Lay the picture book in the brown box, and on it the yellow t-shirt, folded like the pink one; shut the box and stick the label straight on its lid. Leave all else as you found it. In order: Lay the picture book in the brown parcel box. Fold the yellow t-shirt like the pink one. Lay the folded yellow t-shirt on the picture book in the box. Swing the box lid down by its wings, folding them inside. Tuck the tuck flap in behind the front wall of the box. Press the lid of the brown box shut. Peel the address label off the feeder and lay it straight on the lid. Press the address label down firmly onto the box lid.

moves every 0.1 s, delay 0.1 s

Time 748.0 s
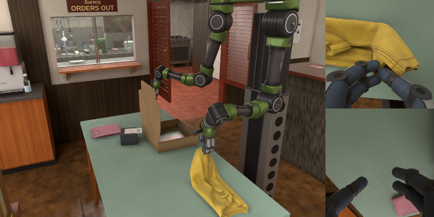C520 R484655738478597490517494402037t500473646i512527647m488527647e571604679 L555658533496600500459498591000t500505645i512492646m488496645e637607564

L510497479500501501500
L510498479
L510498479500501501500
L509499479500500501500
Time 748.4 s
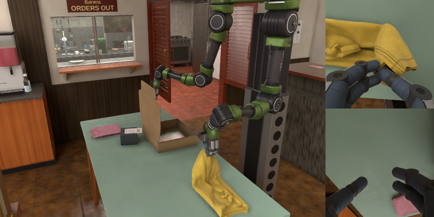C520 R484655738478597490517494402037t500473646i512527647m488527647e571604679 L559657525494600501460497592000t500505645i512492646m488496645e636607563

L509500479501500501500
L509501479501500501500
L510502479501500502500
L510503479
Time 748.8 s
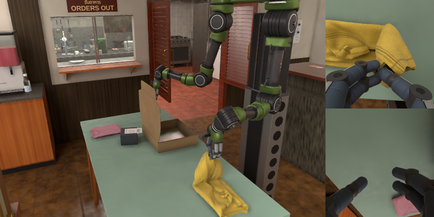C520 R484655738478597490517494402037t500473646i512527647m488527647e571604679 L561657519493600502460496592000t500505645i512492646m488496645e635607561

L509504479501500502500
L509505480
L509506480501501501500
L509507480501501501500
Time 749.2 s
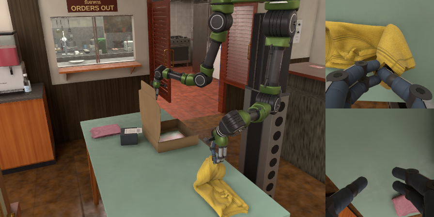C520 R484655738478597490517494402037t500473646i512527647m488527647e571604679 L564659511491600503460493592000t500505645i512492646m488496645e633607558

L509508481
L509509481501500502500
L509510482
L508510482501500502500
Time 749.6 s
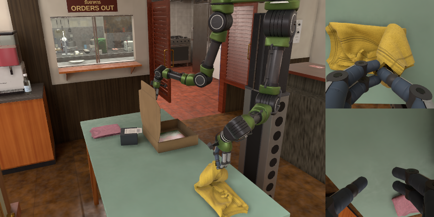C520 R484655738478597490517494402037t500473646i512527647m488527647e571604679 L567662505489599504461492592000t500505645i512492646m488496645e632607555

L508510483
L507510485
L506508487
L505506490500500501500
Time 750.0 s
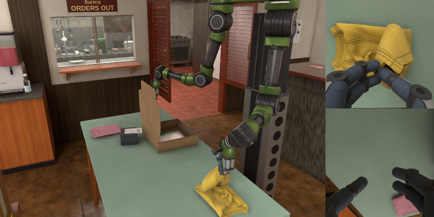C520 R484655738478597490517494402037t500473646i512527647m488527647e571604679 L569666499488599505461490592000t500505645i512492646m488496645e630606552

L504504493
hold
hold
hold
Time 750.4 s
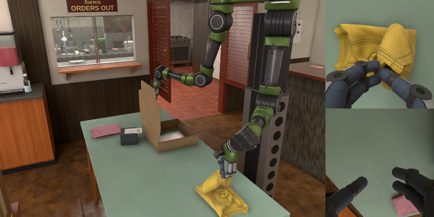C520 R484655738478597490517494402037t500473646i512527647m488527647e571604679 L570667497487599505461490592000t500505645i512492646m488496645e630606551

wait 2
L502501498501500500500
L503503495
L504506492
L505507489501501501500
L506509487
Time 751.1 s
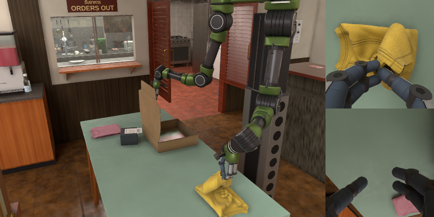C520 R484655738478597490517494402037t500473646i512527647m488527647e571604679 L571669496487599506461489592000t500505645i512492646m488496645e629605549

L507510485
L507511485501500500500
L507511484501500501500
L507512485
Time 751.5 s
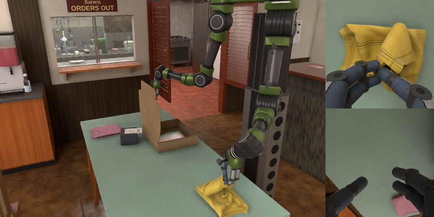C520 R484655738478597490517494402037t500473646i512527647m488527647e571604679 L573672491487599508462488592000t500505645i512492646m488496645e628604544

L506512485501500501500
L506512485
L506512485502500500500
L507513486502500500500
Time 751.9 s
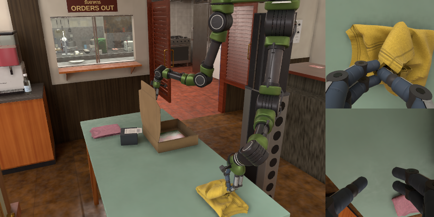C520 R484655738478597490517494402037t500473646i512527647m488527647e571604679 L575677485486599509462486591000t500505645i512492646m488496645e626603539

L507513486503501501500
L506514487503501501500
L506513486504500501500
L506514487504500500500
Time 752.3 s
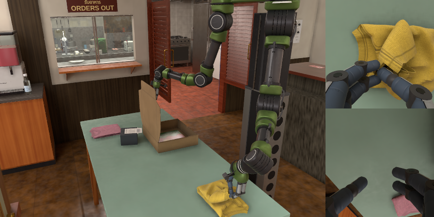C520 R484655738478597490517494402037t500473646i512527647m488527647e571604679 L576681481485598513463482591000t500505645i512492646m488496645e624600531

L505514487504500500500
L505514488504501500500
L505513489505500500500
L504511492504500500500
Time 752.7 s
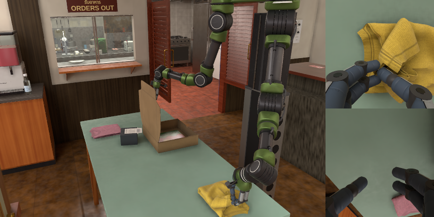C520 R484655738478597490517494402037t500473646i512527647m488527647e571604679 L578687477485597518463478590000t500505645i512492646m488496645e621594519

L503508494503500500500e489473465
Le492481476
L502501499501500500500
hold
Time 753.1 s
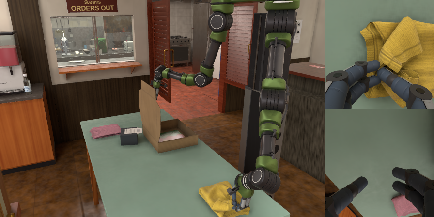C520 R484655738478597490517494402037t500473646i512527647m488527647e571603679 L578689475485596522463474589000t500505645i512492646m488496645e618587510

R501499501 L501499501
hold
hold
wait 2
L501499501
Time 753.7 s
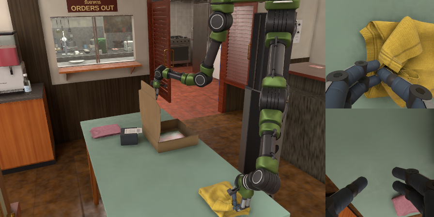C520 R484655738478597490517494402037t500473646i512527647m488527647e571603679 L579689475485596522463474589000t500505645i512492646m488496645e618586509

hold
hold
hold
L501499501
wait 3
L501498500499500500500t500475484i500520490m500516491
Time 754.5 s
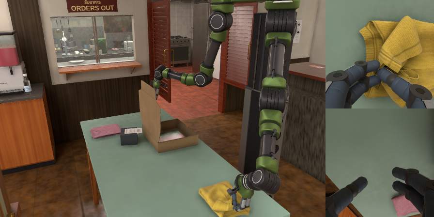C520 R484655738478597490517494402037t500473646i512527647m488527647e571603679 L579689475485596522463474589000t500505645i512492646m488496645e618587510

Lt500489492i500508495m500504496
L501498500498500499500t500510499i500492499m500488500
L501498499t500519501i500484501m500483502
L502498499498500499500t500523502i500482502m500479503
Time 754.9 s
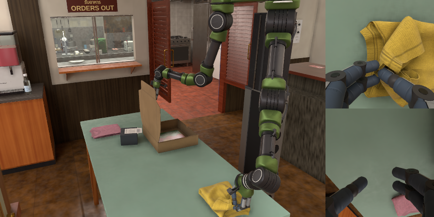C520 R484655738478597490517494402037t500473646i512527647m488527647e571603679 L579689474486597520463476590016t500517645i512482646m488484646e619589513

Lt500515502i500489502m500487502
L502498499498500500500t500505500i500496500m500494500
L501497499498500500500
L502497499498500499500
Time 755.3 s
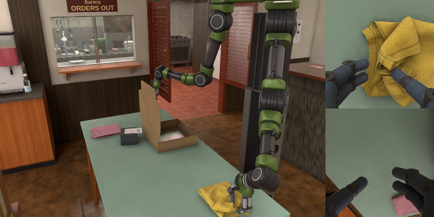C520 R484655738478597490517494402037t500473646i512527647m488527647e571603679 L579689474486597518463478590033t500526645i512475647m488475646e619590515

L501498500498500499500
L501498499
L501499500
hold
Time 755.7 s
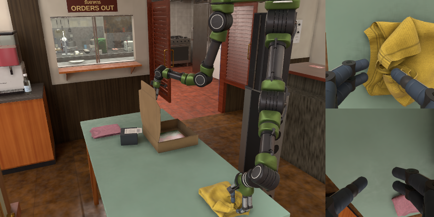C520 R484655738478597490517494402037t500473646i512527647m488527647e571603679 L579688473487598517463480590033t500526645i512475646m488475646e620591516

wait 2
L501496501499500500500
L500491501497500500500
L500484502495499499500
L500478502493499499500
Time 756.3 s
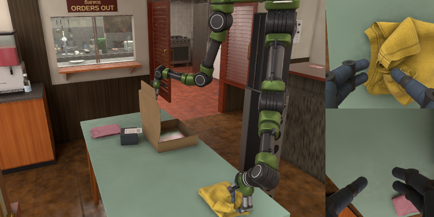C520 R484655738478597490517494402037t500473646i512527647m488527647e571603679 L579687473487598515463481591033t500526645i512475646m488475646e621594521

L500474503492499499500
L500471504491499499500
L498470507492499499500
L495471510494500500500
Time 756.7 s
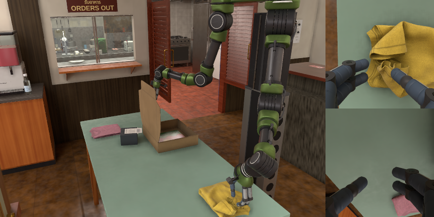C520 R484655738478597490517494402037t500473646i512527647m488527647e571603679 L579676474489599504461492592033t500526645i512475646m488475646e625600533

L490475514496500500500
L487478517497500500500
L485481520497500500500
L485482521
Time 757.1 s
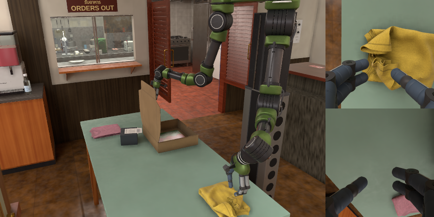C520 R484655738478597490517494402037t500473646i512527647m488527647e571603679 L574668480489599499461497592033t500526645i512475646m488475646e626603540

L484483521498500501500
L484484520
L484485520498500500500
L486487518
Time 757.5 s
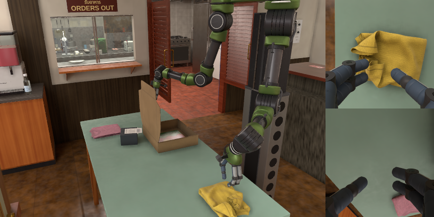C520 R484655738478597490517494402037t500473646i512527647m488527647e571603679 L569663487489599497461499592033t500526645i512475646m488475646e627604546

L489489515499499500500
L492492512
L495494507
hold
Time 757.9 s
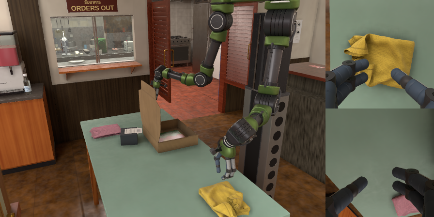C520 R484655738478597490517494402037t500473646i512527647m488527647e571603679 L565660491489599496460500592033t500526645i512475646m488475646e627605548

hold
hold
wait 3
L502500499
hold
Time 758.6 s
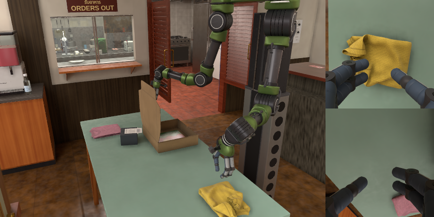C520 R484655738478597490517494402037t500473646i512527647m488527647e571603679 L565659491489599496460500592033t500526645i512475646m488475646e627605548

hold
hold
L500503504t500505500i500495500m500495500
L500506508t500510500i500490500m500490500
L500510514500500499500
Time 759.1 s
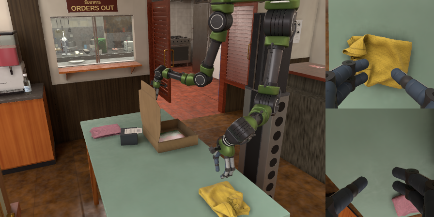C520 R484655738478597490517494402037t500473646i512527647m488527647e571603679 L565660492489599496460500592038t500528645i512473646m488473646e628605549

L500513518500500498500
L500516522
L500519524501500497500
L500520524501500497500
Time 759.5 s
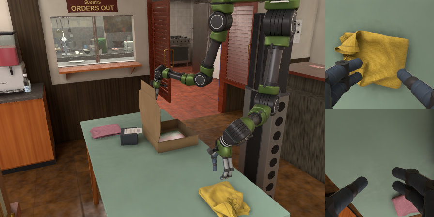C520 R484655738478597490517494402037t500473646i512527647m488527647e571603679 L564666499491600496460500592052t500535645i512466646m488466646e629606553

L499521524501500497500
L499522523501500497500
L499524522502500497500
L500526519502500497500
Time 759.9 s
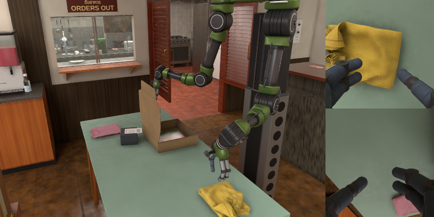C520 R484655738478597490517494402037t500473646i512527647m488527647e571603679 L564672506495600497460501592052t500535645i512466646m488466646e631606556

L500528516502500497500
L501529512
L501529510
L501528507500500499500
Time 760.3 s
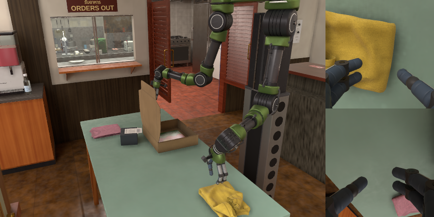C520 R484655738478597490517494402037t500473646i512527647m488527647e571603679 L563682512499600499460500592052t500535645i512466646m488466646e630606556

L501526506
L501522504
L501518502
L501510501500500500500
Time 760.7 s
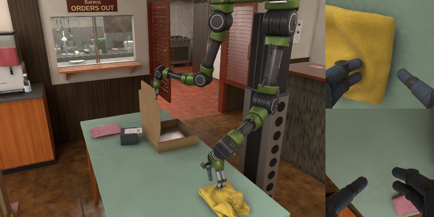C520 R484655738478597490517494402037t500473646i512527647m488527647e571603679 L563691514500600499460501592052t500535645i512466646m488466646e629606555

hold
L501501500
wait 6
L501501500
hold
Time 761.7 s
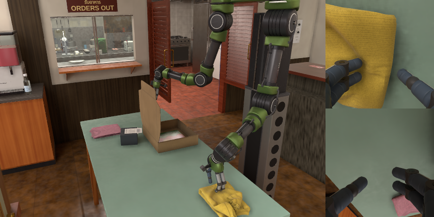C520 R484655738478597490517494402037t500473646i512527647m488527647e571603679 L563693514500600499460501592053t500535645i512466646m488465646e628606554

L501502500
hold
hold
Lm500501501
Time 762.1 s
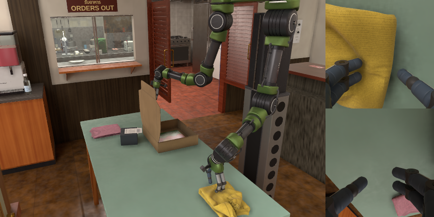C520 R484655738478597490517494402037t500473646i512527647m488527647e571603679 L563694514500600499460501592052t500535645i512466646m488465647e628606554

L501501499
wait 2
L501501500i500500501
hold
L501502500
hold
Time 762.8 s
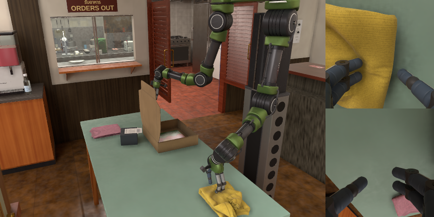C520 R484655738478597490517494402037t500473646i512527647m488527647e571603679 L563694514500600499460501592052t500535645i512466647m488466647e628606554

Lm500500499
hold
hold
Li500499500
hold
L501500500i500499499
hold
hold
Li500499500
hold
hold
Lm500500501
Li500499501
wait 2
L501502500498500498500
L500504501495499497500
